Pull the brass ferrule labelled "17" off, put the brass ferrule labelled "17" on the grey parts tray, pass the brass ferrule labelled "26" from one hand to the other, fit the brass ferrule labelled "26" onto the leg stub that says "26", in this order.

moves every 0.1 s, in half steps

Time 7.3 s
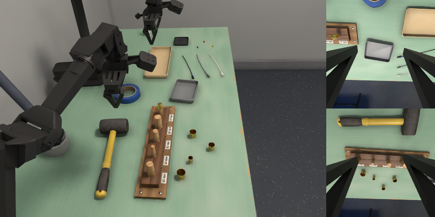C540 R460631414499600498499502600066 L483630503499600501500499600066

R499482498504500499500 L500488500499500496500
R506486494505498496500 L500496494499502496500
R516490485505496496500 L501506483499506498500
R536506474505492494500 L505518461499510498500
R559520461506490492500 L509528439499516496500
R577532451505488490500 L511536419496520495500
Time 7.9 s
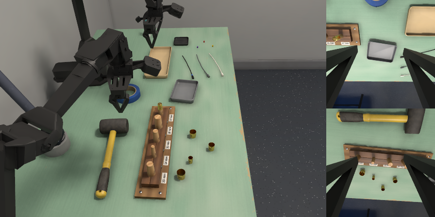C540 R464635412500600498494502600066 L483633499499600501504499600066

R588542446503486491500 L513538404496524495500
R590556445500486494500 L515538397496526495500
R591568447499484496500 L515538393496526495500
R591576449497484497500 L515540391496526495500
R593584449497484497500 L515540393496526495500
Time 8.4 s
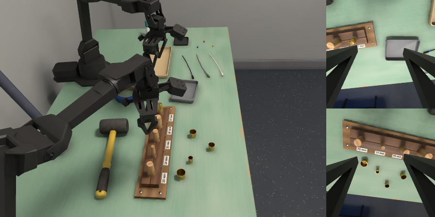C540 R482650402502600496483504598066 L485643479500600501520499598066

R594586451497486497500 L515542397496526495500
R590582452499486496500 L513544404496524495500
R581580457499486496500 L512546415496522495500
R571578464501486496500 L512548429496520495500
R554570473501488496500 L510546449496518495500
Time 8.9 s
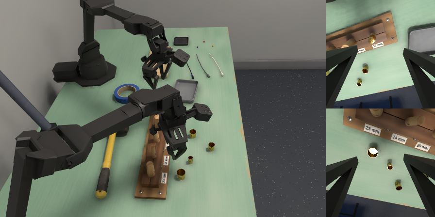C540 R497666394503600494473507596066 L487654463500600501535499594066

R540562481501488496500 L507544467497514497500
R526548490 L506536479497510497500
R515536495501494496500 L503528489499508498500
R508520500501496498500 L500518494
hold
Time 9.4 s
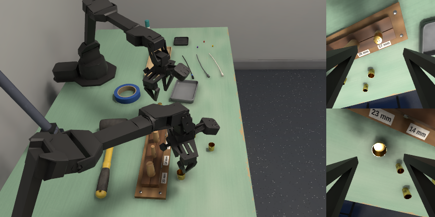C540 R503679390505600494467507594066 L488664458501600500543499590066

R504498501
hold
R504494501501500498480 L499496498499502498471
R504502499 L499504498
R502514499 L497516497499500498500
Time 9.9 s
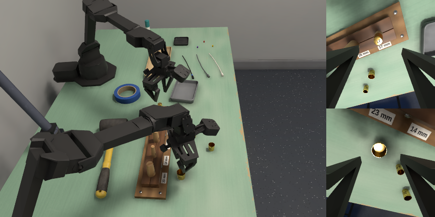C540 R504679390505600494466507594056 L488664458501600501543499590062

R501528498502500499500 L494530495
R501538498 L494542494498498499500
R503540497504500499500 L494544494
R504536499 L496540495
R504528499 L497532497
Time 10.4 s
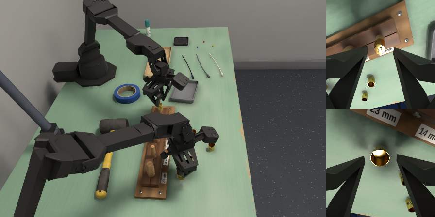C540 R503687390505600495466507594046 L487673457501600501543499590037

R502520501 L499522496
R502510501 L499512496
L499504496
hold
R502494501502500499460 L499496496498500499463
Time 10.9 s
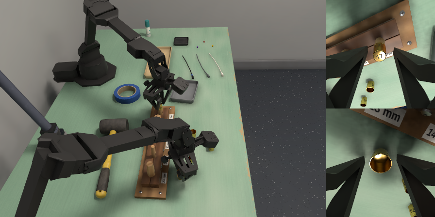C540 R503691390505600495466507594046 L487676457501600501543499590037

R502494501502500499460
R502494501502500499460
R504492501502500499465
R504492501
hold
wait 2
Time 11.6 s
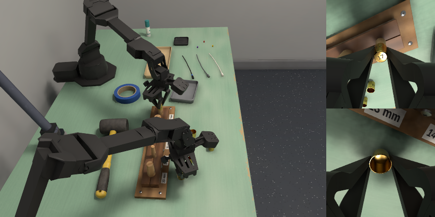C540 R503691390505600495465506594026 L486677457501600500543499590017

R506460506505500496500 L505466494494486494500
R509430510511502497500 L508442491489472491500
R507410517520502504500 L510430491489458491500
R506396521529504512500 L510424491487454491500
R501408525534506523500 L510420491487454491500
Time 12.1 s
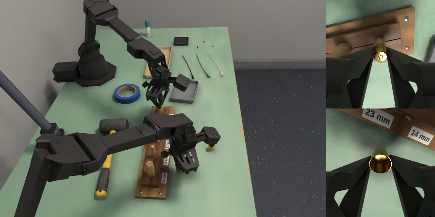C540 R502686391499600500466500594026 L486676457501600501525499597017

R496428526537508531500 L510418493489456491500
R493434531537508531500 L508414493489460491500
R492440534534506529500 L509408495489466491500
R491448532529504527500 L507412496489472491500
R492454530525504522500 L508422498492478494500
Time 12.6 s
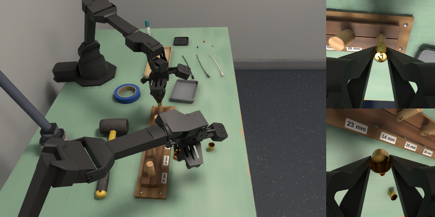C540 R500675396476594523474471592026 L486669457502600500496500600017

R495460525521502514500 L506430498
R500466519516502510500 L506434498
R502472514 L505442496
hold
hold
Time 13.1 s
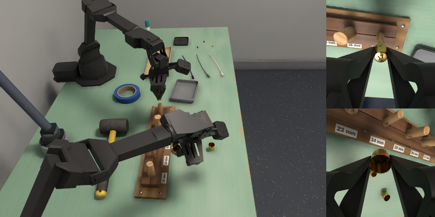C540 R499673399470591529477463590026 L486665458501600501492499600017

L506456494491498492500
hold
R504482505506502498500 L508458498
R501478510509502501500 L513462509494500494500
R499472517512502507500 L523466527
R496462528522504516500 L537470553
R491452538528504525500 L552474580
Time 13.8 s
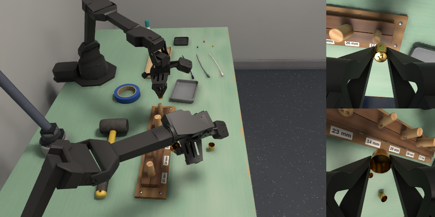C540 R498671401466588534480458589026 L488665461501600501493499600017

R489442545534506529500 L565480595495498491500
R485438548539506532500 L571488604
R482434551540506534500 L569510604498498492500
R481434554542506533500 L567530603499498496500
R481432554542506533500 L563540598
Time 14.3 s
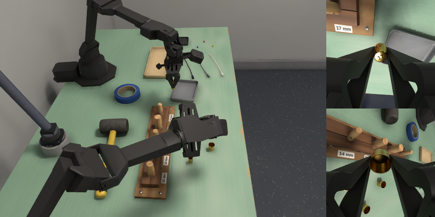C540 R494663410450568553496437577026 L501670481502600501492499600017

R481430554542506533500 L561548592
R481428554542504533500 L551560579
R479428554540504534500 L543564564
R478432551539504532500 L530560543499500496500
R477438549535504531500 L521554527
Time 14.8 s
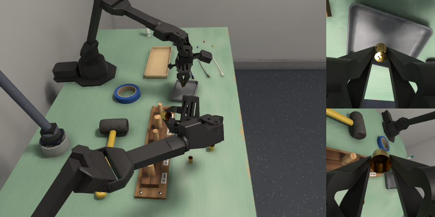C540 R490653420439539569517421559026 L511681496503600501492500600017

R479446542531502526500 L512546513
R485456534525502522500 L508536506
R489464526519502515500 L505528503
R493468519516502510500 L504520501
R495474512511502507500 L504512501
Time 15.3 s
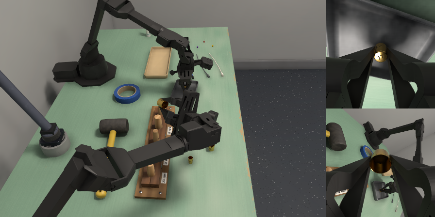C540 R488647426436519575530417546026 L512690498503600500492500600017

hold
hold
hold
L502498501499500498517
hold
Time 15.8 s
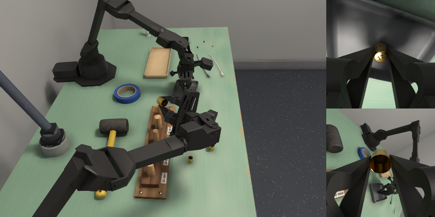C540 R487646426436516575531416545026 L512691498503600500492500600022

hold
L504496501
L504490501
R497484505504500501500 L510460499498500494500
R495480510507502504500 L511422495495500491520
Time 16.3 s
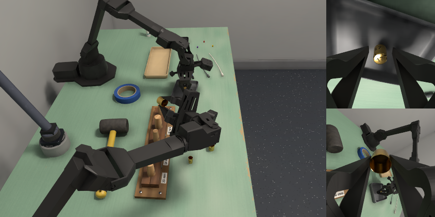C540 R487646427436516575532416545026 L512691498502600501492500600035

R494474514513502509500 L505384488487504483500
R492468521516502512500 L497352476478508475500
R489460526522502516500 L483342463470512469500
R488456531525502520500 L465350454468514470500
R487450533527504521500 L455354443467514468500
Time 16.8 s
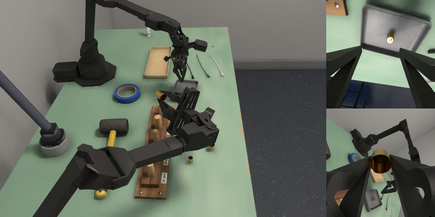C540 R486642430436503577540416536026 L509671494513598489497512599054

R485450534527504521500 L449354436465516469500
R485448534527504521500 L446356433465516467500
R487450533527504521500 L444358431465516467500
R489448533527504521500 L443362430465514469500
R488446531529504520500 L440364426465514469500
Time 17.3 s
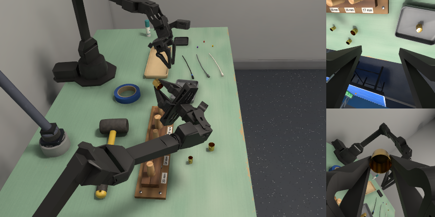C540 R484635436439481577553418522026 L499647481528590466512532594054

R490444530529504520500 L439368422465514469500
R490444528529504520500 L438368421463514469500
R490446528527504519500 L439366416463514467500
R491448524526502515500 L443364415463514467500
R492452521523502514500 L447374414463514469500
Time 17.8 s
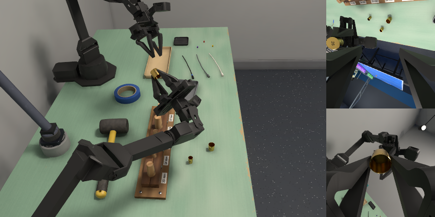C540 R482628443446459573566426507026 L487624464540572444529548583054

R495456516520502511500 L455386413466514471500
R496458514517504509500 L470410415471510473500
R497462511515504508500 L482440422477508478500
R498466507514502504500 L496470439483506484500
R497470505511502503500 L505496455489506491500
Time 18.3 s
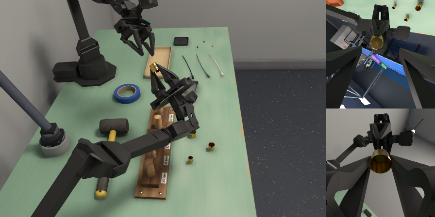C540 R481624445450449570572431501026 L482615448544558431541555573054

L507498475
hold
hold
hold
L505490488497500497491
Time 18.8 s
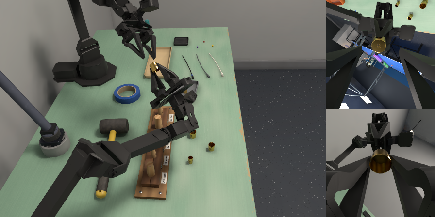C540 R481624445451448570573431500026 L483616446544556430543556571052

L512490478499498496500
L517492468
L518490463498498494500
L517492466498498494500
L517492472
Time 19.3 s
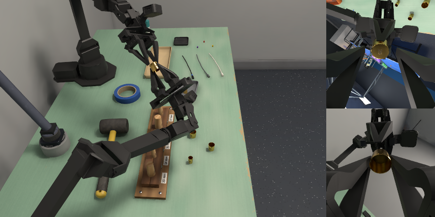C540 R481624445451448570573431500026 L485618442545558432541554573045

L512490478
L511488482496500495460
L507482488496500495460
L503480491496500495460
L502478493494500495467
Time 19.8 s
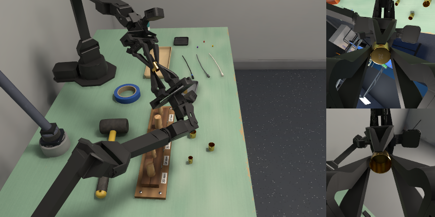C540 R481624445451448570573431500026 L487620439545558432541554574026

hold
hold
L501478496
R496480499
hold
hold
R496480499503500497518
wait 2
